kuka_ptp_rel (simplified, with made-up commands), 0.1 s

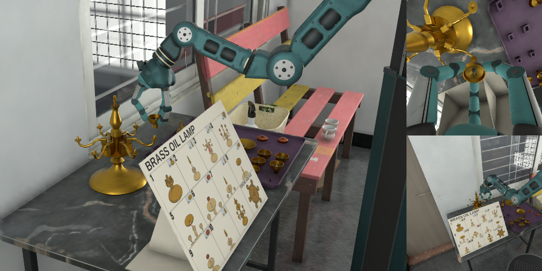R joints 29 28 82 12 -70 164, 554 -235 197, 5 -1 -100, -98 22 -5, 36, tips 0 -27 152, 23 13 152, -23 13 152. Torso joints 732. Base. Camera 843 1061 718, -29 -87 -40, -95 30 3

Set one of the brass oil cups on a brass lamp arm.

PTP_REL {A1 -0.07, A2 -0.03, A3 -0.86, A4 0.02, A5 0.89, A6 -0.12}
GRIP(21.7)
SET_thumb({thumb_x 0.0, thumb_y 1.6, thumb_z -0.8})
